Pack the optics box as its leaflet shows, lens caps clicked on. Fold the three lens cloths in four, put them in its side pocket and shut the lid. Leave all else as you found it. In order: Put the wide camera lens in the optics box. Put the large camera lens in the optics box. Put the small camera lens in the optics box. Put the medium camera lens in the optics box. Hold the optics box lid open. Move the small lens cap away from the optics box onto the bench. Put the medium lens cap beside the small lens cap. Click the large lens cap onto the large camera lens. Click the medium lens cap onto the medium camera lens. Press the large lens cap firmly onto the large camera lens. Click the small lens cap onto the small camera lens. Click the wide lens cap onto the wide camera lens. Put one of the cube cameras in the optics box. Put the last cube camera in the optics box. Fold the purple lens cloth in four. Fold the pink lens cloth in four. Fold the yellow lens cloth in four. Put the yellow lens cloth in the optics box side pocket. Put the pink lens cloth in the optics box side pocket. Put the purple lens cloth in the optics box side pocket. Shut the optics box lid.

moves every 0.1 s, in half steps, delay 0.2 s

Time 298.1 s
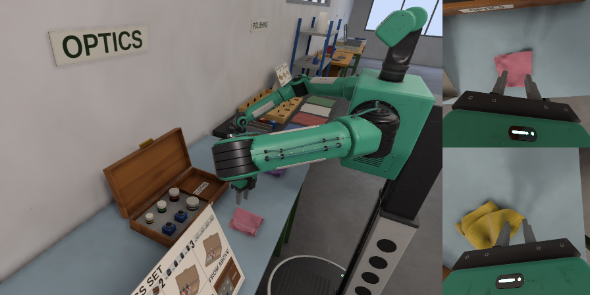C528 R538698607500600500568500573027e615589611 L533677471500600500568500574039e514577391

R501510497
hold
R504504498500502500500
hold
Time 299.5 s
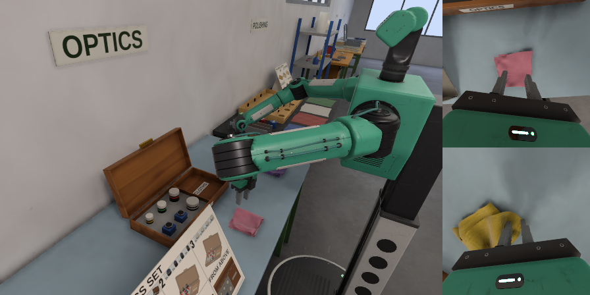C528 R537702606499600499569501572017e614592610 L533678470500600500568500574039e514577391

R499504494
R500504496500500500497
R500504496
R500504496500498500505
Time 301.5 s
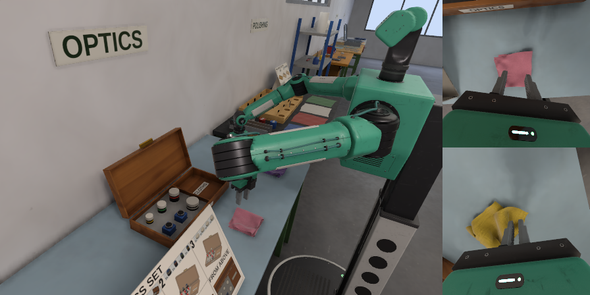C528 R536693605500600500579500561010e614587612 L533677470500600500568500574039e514577391

R507492496498538501500e500492500
R506490494498536501504e500496500
R507492496500536500500e497498499
R507492496500538500504
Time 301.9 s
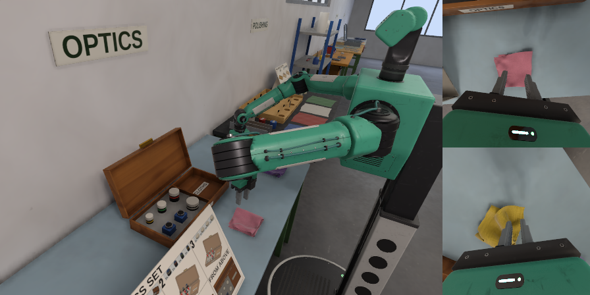C528 R537691604500600500593500536018e615584613 L533677470500600500568500574039e514577391

R507494496500538500500
R507494496500536500504
R507494496500536500500
R507494496500538500505
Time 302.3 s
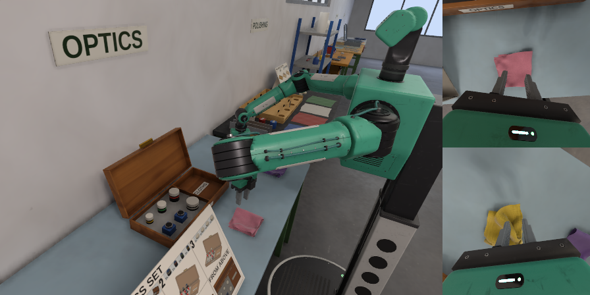C528 R538690603500600500600500508026e616583613 L533678470500600500568500574039e514577391

R507494496498538501500
R507494496498536501504
R504494495500536500500
R504494495500534500500
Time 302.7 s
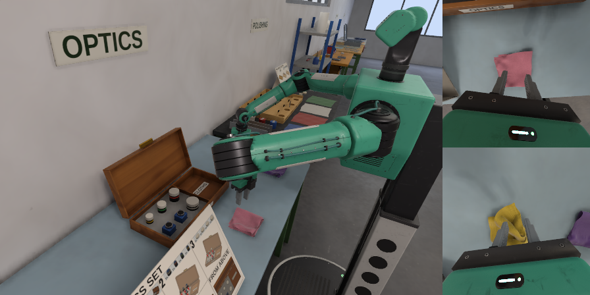C528 R539689603500600500598500479035e617582614 L533678470500600500568500574039e514577391

R504496495500520500500
R504498498500508500500
R502498499
hold
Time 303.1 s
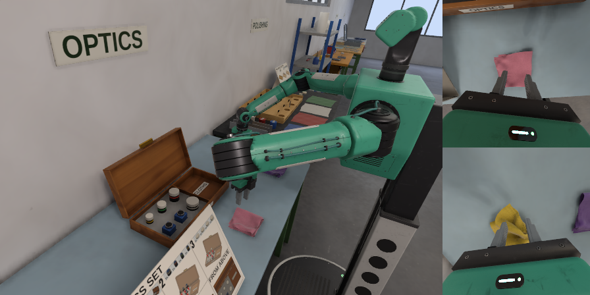C528 R540688602500600500590500457039e617581615 L533678470500600500568500574039e514577391

hold
R504524498
R506550499
R506556499e482534483
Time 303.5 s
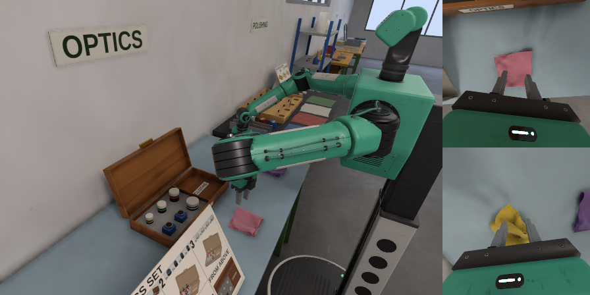C528 R540689602500600500590500456039e617582615 L533677470500600500568500574039e514577391

R502544499
R501530497
R502520499
hold
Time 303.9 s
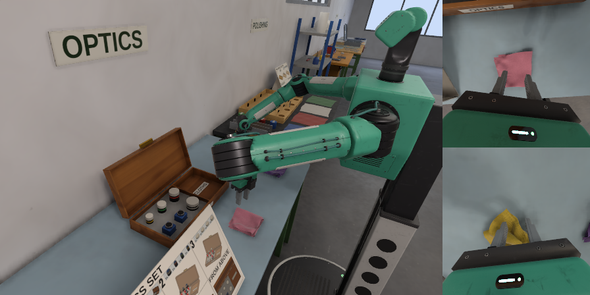C528 R541700602500600500590500457039e615588612 L533678471500600500568500574039e514577391

R503500501500500500493
R501500502
R496500502500500500494
R495500503
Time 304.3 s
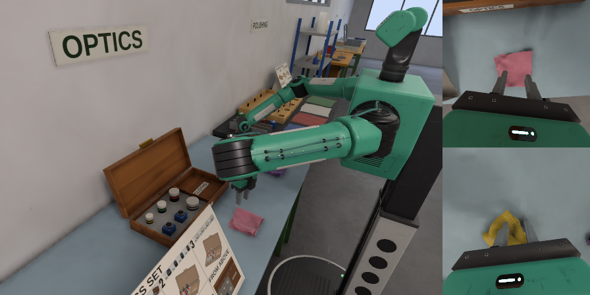C528 R541702602500600500590500457032e614590611 L533677470500600500568500574039e514577391

R496500502500500500490
R496500502500500500490
R496500502500500500495
R495500503
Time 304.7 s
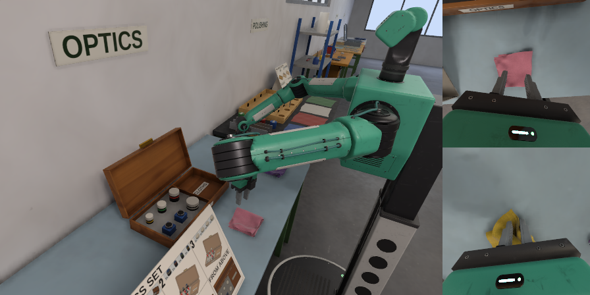C528 R539702603500600500590500456016e614590610 L533678470500600500568500574039e514577391

R495500503500500500492
R495500503
R495500503500500500495
R496500502
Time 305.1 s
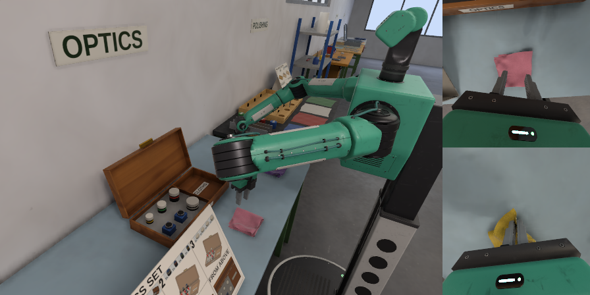C528 R538702604500600500590500457005e613591610 L533678470500600500568500574039e514577391

hold
R500500500
hold
hold
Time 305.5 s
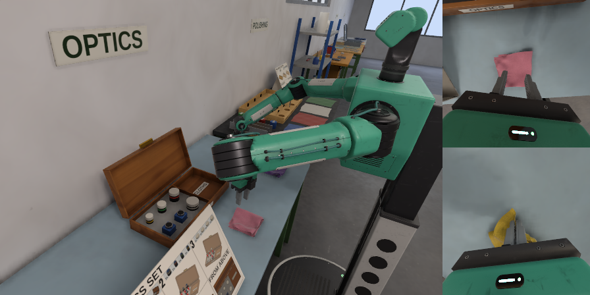C528 R537702604500600500590500457002e612591609 L533678470500600500568500574039e514577391

hold
R503484496
R502468495
R500458496
R499456494
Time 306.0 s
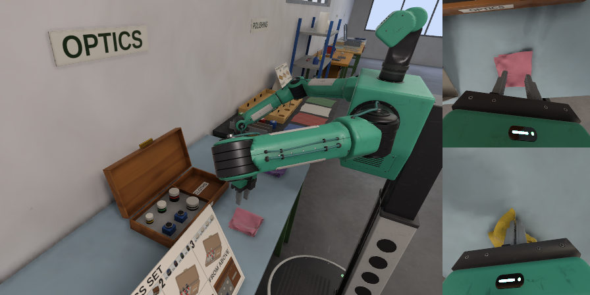C528 R537701604500600500590500457002e612590609 L533678470500600500568500574039e514577391

R498454492
R497452490
R496448488
R495446487
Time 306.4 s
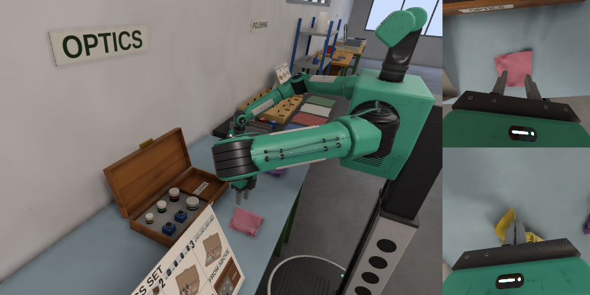C528 R536692603500600500590500457002e614585612 L533677470500600500568500574039e514577391

R496444484
R496442480e493464499
R493438479e493464499
R492436477 Le498498505
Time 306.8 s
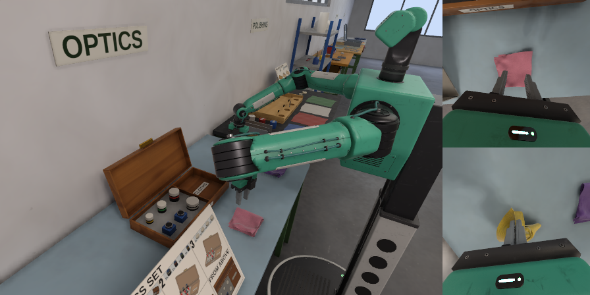C528 R535680600500600500590500457002e615578614 L533678470500600500568500574039e514577391

R494438476
R494434476
R496436475
R495434473
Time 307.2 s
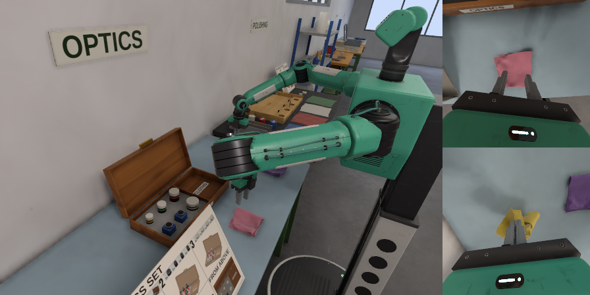C528 R533666595500600500590500457002e614569614 L532677471500600500568500574039e514576392

R497436472
R499436469
R502436465
R506434460
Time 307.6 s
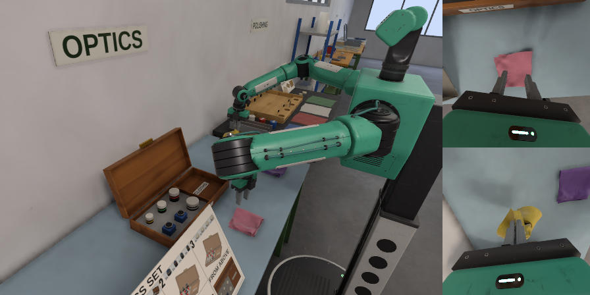C528 R531653589500600500590500457002e615562614 L533678470500600500568500574039e514577392

R509434457
R512436455
R513436452e494462489
R513436452
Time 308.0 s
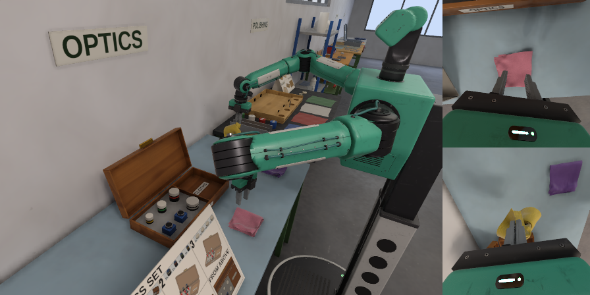C528 R532638581500600500590500456002e615555614 L533678470500600500568500574039e514577392

R515442451
R514450450
R518462448
R519468447
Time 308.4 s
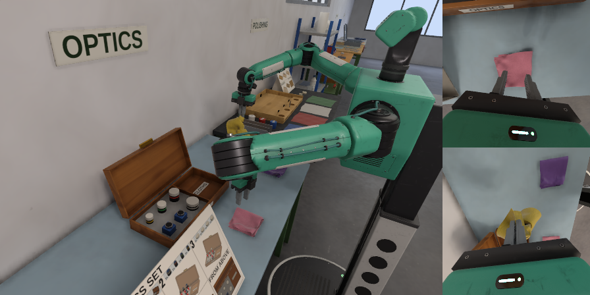C528 R534625571500600500590500457002e615546612 L533678470500600500568500574039e514577392

R520476444
R522482443
R524486442
R524488442
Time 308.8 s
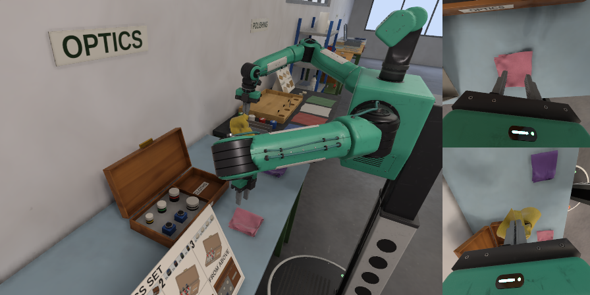C528 R538618559500600500590500456002e614542610 L533678470500600500568500574039e514577392

R524488442e481484481
R522488443
R522488443
R524488447
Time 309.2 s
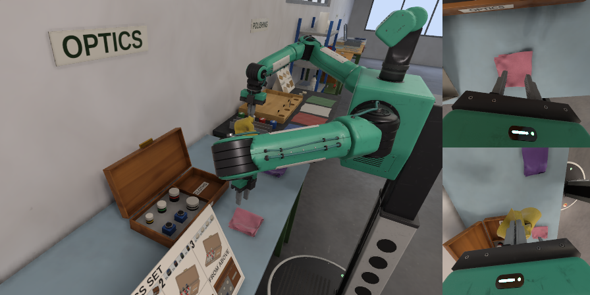C528 R543615546500600500590500457002e611539606 L533678470500600500568500574039e514577392

R515492469
R506496490
hold
hold
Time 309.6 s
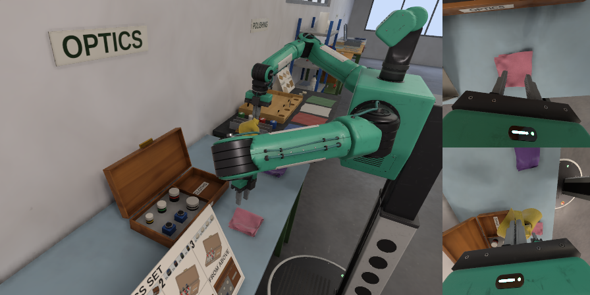C528 R547613536500600500590500457002e607536603 L533678470500600500568500574039e514577392

hold
hold
hold
hold
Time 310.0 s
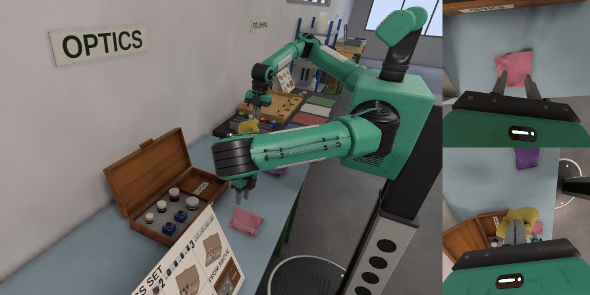C528 R547613536500600500590500457002e607536603 L533678470500600500568500574039e514577392

hold
hold
hold
hold
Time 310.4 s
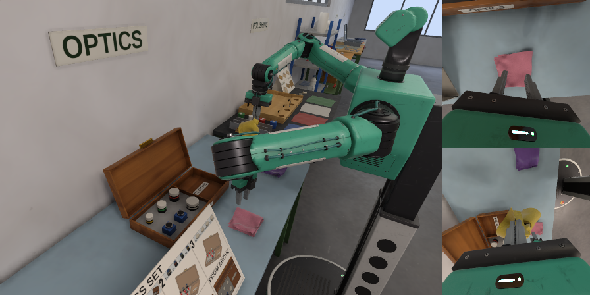C528 R547613536500600500590500457002e607536603 L533678470500600500568500574039e514577392

hold
hold
hold
hold
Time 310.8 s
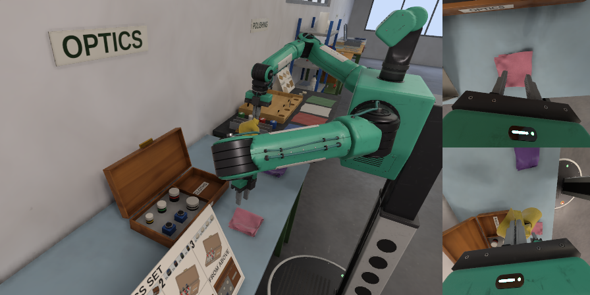C528 R547613536500600500590500457002e607536603 L533678470500600500568500574039e514577392

hold
hold
hold
hold
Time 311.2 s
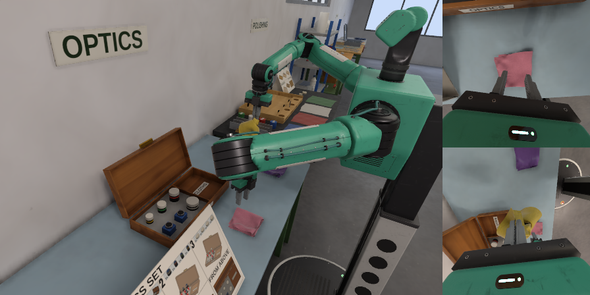C528 R547613536500600500590500457002e607536603 L533678470500600500568500574039e514577392

hold
hold
hold
hold
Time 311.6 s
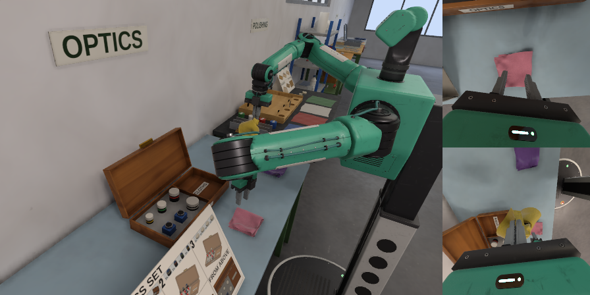C528 R547613536500600500590500457002e607536603 L533678470500600500568500574039e514577392

R501620502e472560499
R501700502e454602495
R503532501e493518499
R504342498e533422503
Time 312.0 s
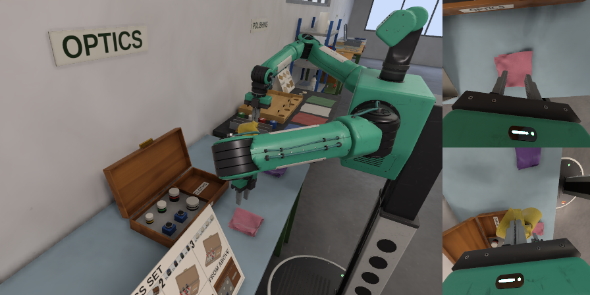C528 R546623536500600500590500456002e605541603 L533677470500600500568500574039e514577392

R510458497e507482501
R510646497e463582495 L508496498501500502500
R499536503e491522500
R497350504e532424501
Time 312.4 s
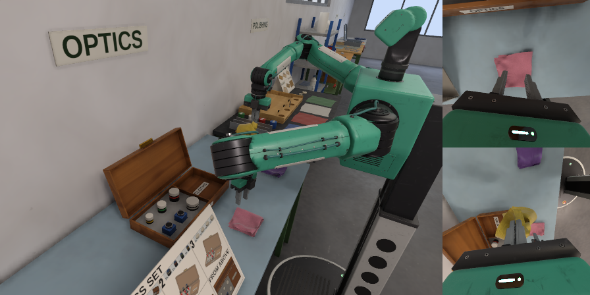C528 R547622536499600500590500457002e605540603 L533677470500600500568500574039e514577392

R506462499e507484501
R512646496e463582495
R503532501e490520498
R499330503e537416501
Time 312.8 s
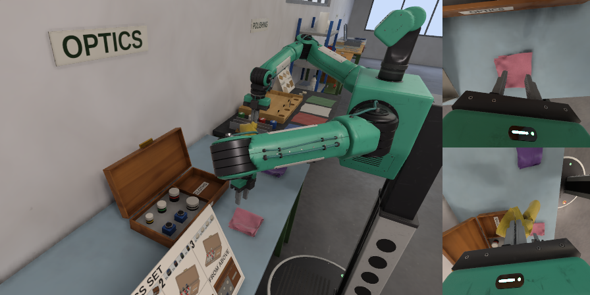C528 R546623536500600500590500456002e605540603 L533677471500600500568500574039e514577392

R508342498
R515460494
R504508500
hold
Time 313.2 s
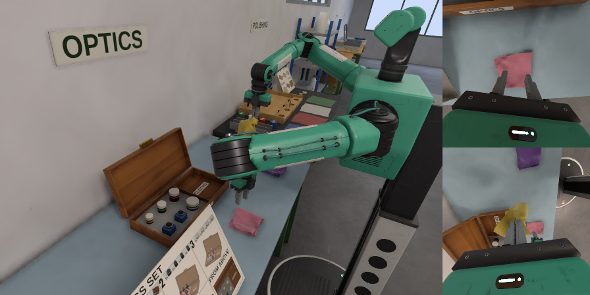C528 R546612536499600500590500456002e608535603 L532678471500600500568500574039e514577392

hold
hold
hold
L504498498
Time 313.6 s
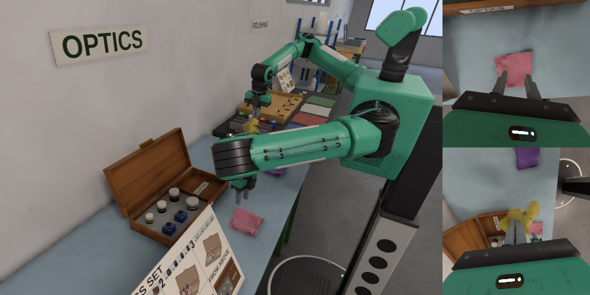C528 R546613536500600500590500457002e607536603 L532678471500600500568500574039e514577392

hold
hold
hold
hold
